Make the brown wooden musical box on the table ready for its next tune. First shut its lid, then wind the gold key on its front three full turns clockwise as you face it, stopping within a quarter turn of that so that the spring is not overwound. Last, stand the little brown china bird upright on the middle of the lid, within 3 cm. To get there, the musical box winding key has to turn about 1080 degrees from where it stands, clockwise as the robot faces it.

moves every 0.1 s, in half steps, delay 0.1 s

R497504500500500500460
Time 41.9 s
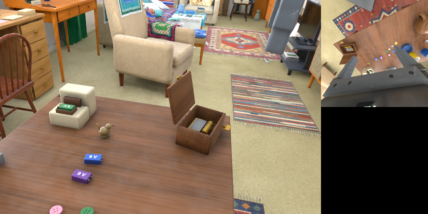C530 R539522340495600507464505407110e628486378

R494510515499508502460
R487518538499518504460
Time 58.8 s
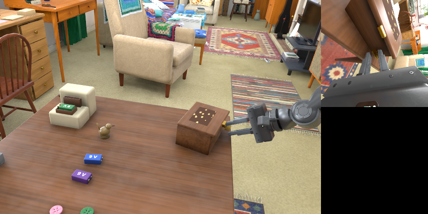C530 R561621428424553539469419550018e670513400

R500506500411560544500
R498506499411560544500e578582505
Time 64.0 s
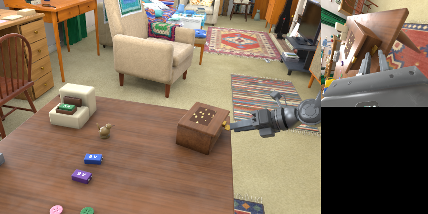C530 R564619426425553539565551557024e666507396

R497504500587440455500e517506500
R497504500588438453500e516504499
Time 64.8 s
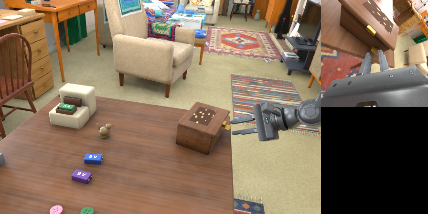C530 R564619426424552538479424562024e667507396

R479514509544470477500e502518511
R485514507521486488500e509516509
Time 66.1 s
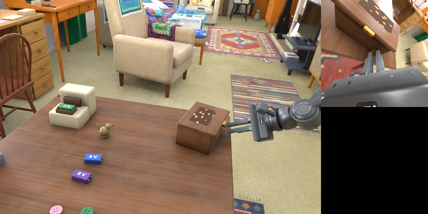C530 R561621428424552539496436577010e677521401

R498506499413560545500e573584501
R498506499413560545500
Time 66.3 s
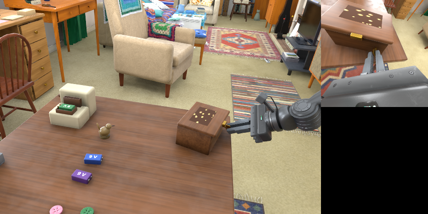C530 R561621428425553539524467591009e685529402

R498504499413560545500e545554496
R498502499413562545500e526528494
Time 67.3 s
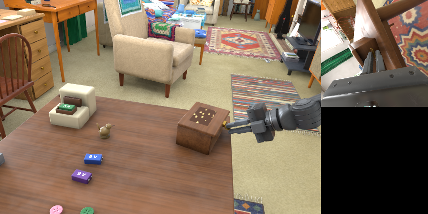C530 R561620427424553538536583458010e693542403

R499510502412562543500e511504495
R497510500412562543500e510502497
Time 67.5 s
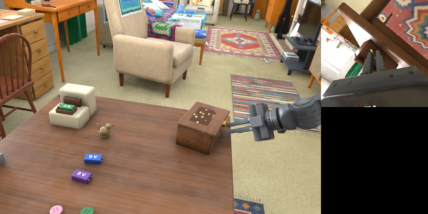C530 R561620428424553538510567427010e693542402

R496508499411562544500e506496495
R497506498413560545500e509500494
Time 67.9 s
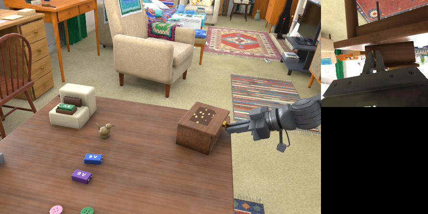C530 R561621428424553538458504409009e693543403

R497504500413562545500e508498496
R497504500413562545500e517514493
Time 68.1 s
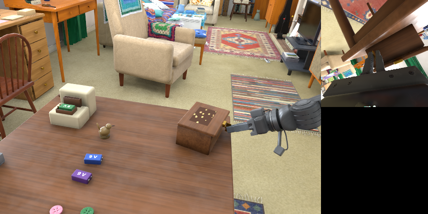C530 R561621428424553538441468426009e694543403

R497504500411562544500e536554491
R499504502411562544500e548584488
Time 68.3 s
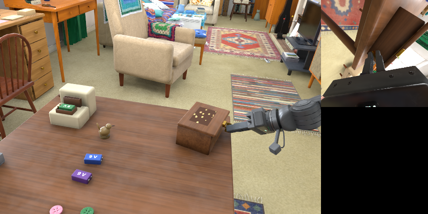C530 R561621427424552538435438456010e694544403

R500506503418558542500e538562488
R502506504448538527500e521522491
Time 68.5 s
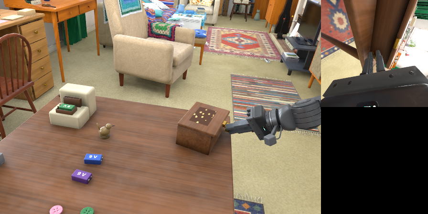C530 R561621427424553538442419495010e698553402

hold
hold
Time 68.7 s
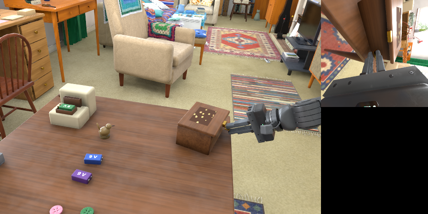C530 R561620427423552538453415521010e699556402

hold
R520496492500500497540
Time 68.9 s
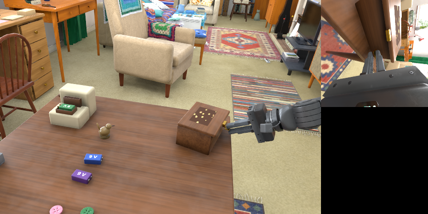C530 R561620427423552538454414523010e700557402

R540482479504496495540
R538458468524478488540
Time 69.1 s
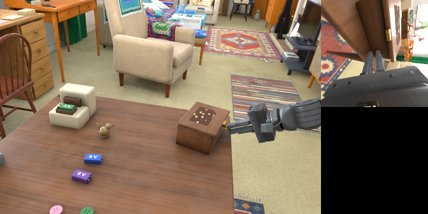C530 R563620427424552538453415523009e701555401

R524440463545456478540
R511432464560440472536
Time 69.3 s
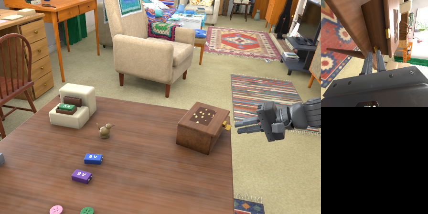C530 R567615424423552537449415514018e705548397

R499434467570432469500
R483446473573428467500
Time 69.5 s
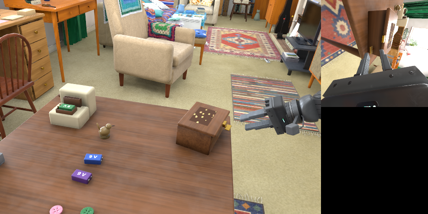C530 R569607420421552532441421483036e704531393

R465458480572428466500
R447470488571428467500
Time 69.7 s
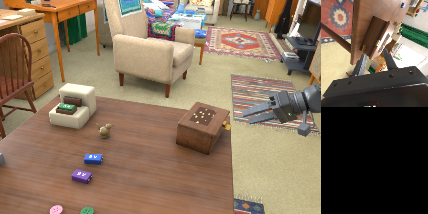C530 R568601416420554525442438448054e699516388

R431478497572428468500
R416488503572428468500
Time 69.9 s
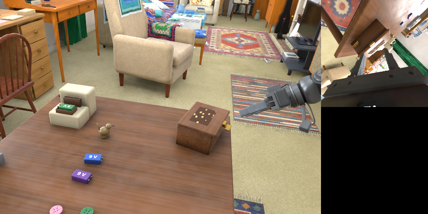C530 R563597415421558518454463420054e689505386

R404496510573430467500
R402502513573430467500
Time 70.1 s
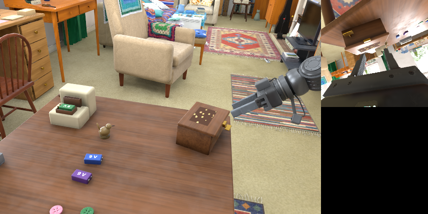C530 R555595415423563514476492403054e676497386

R405504512572430468500
R406506513571430470500
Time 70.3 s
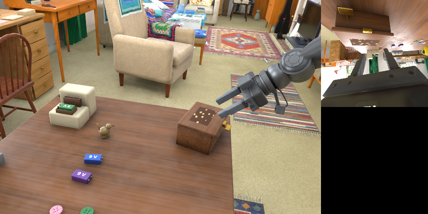C530 R545595417428568512503521402054e660492385

R405504512570428474500e413502504
R403502511566422484500e456540537
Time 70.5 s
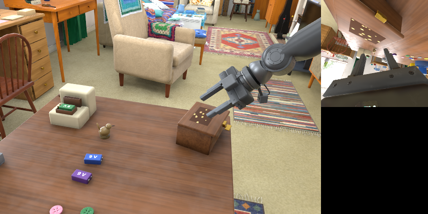C530 R535596418433573512532544416054e646489384

R405504512561416490500e489576569
R406504511556412494500e500602582
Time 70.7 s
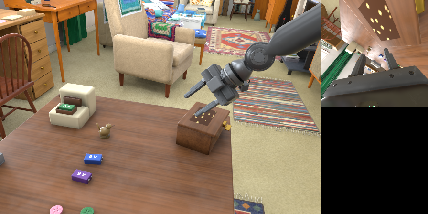C530 R525596419434574511556559442054e639493387

R406502511556410494500
R406504511558410495500
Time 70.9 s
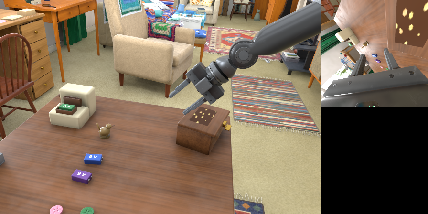C530 R515596421433574505572566477054e637503395

R407508509558410495500
R410514509558412495500
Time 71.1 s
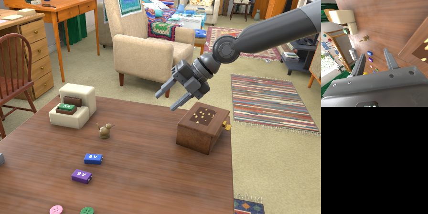C530 R505596422435576498574565517054e633515403

R411522507558412495500
R413530504558410495500
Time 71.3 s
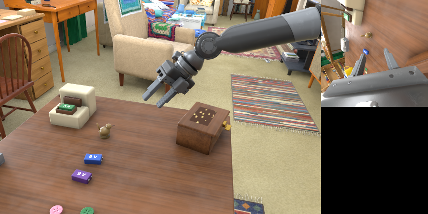C530 R495597423438578493564556553054e626528407

R416536503558410495500e403556484
R420542504556414494500e399528466
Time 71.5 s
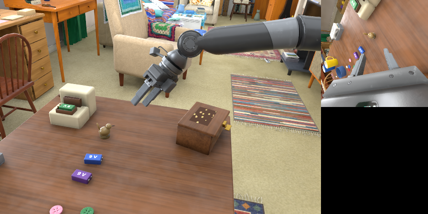C530 R486600423443581489541540582054e615538407

R427542502552422496500e407524462
R444536502541440498500e430516467
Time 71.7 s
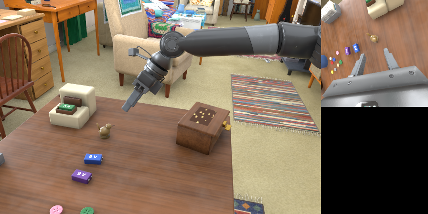C530 R478604424448585488512521597054e603542403

R462526502528458498500e456508475
R479514502516478499500
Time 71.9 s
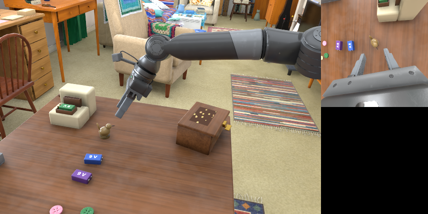C530 R472608424452587489488506599054e594545399

hold
hold
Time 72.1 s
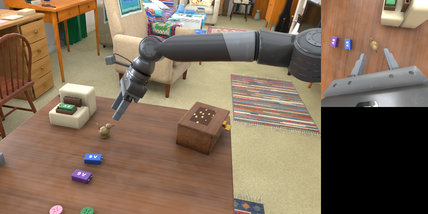C530 R470609424454588490478500598054e590545397

hold
R488520499500500500500
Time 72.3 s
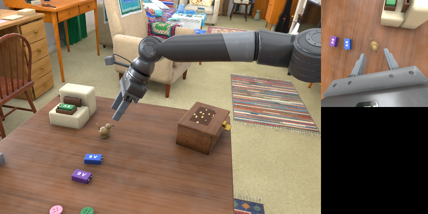C530 R470609424454588490478499598054e590545397

R479536495500498500500
R474546491
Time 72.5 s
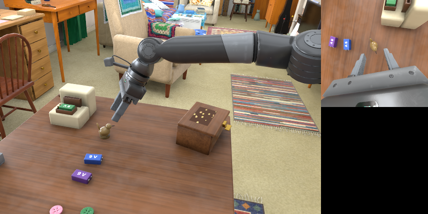C530 R468612423454588490478499598054e589546397

R475544494500498500500
R474548496500498500500e483522490
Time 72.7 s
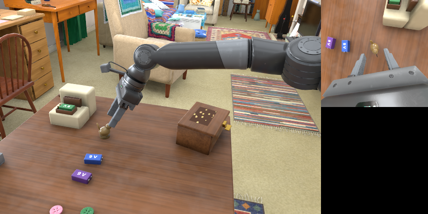C530 R466616422454588490477499597054e586550395

R473548493e479518488
R476542495500498500500e483518490
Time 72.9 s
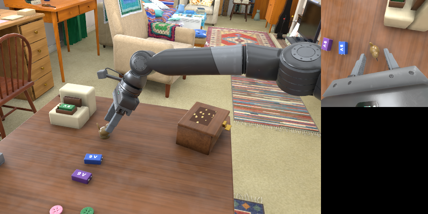C530 R463621422454588489476499597054e583553393

R482534497
R488520499500498500500
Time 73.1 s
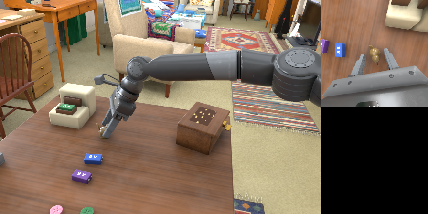C530 R461624421454588489475500597054e580556391

hold
R497504500
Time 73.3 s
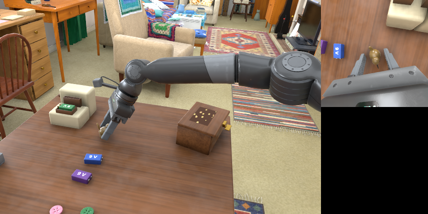C530 R461626421454588488474500597054e578558390

hold
R496504502500500500470
hold
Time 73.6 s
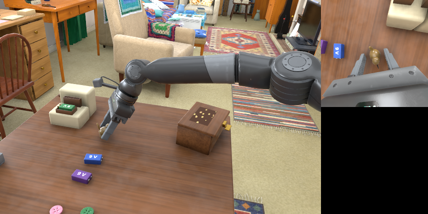C530 R461626421454588488475500597054e578558390

hold
hold
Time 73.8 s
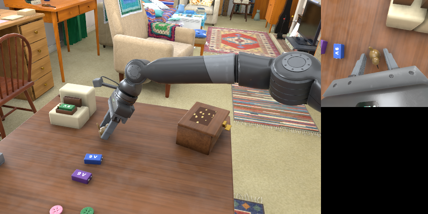C530 R461626421454588488474500597047e578558390

hold
hold
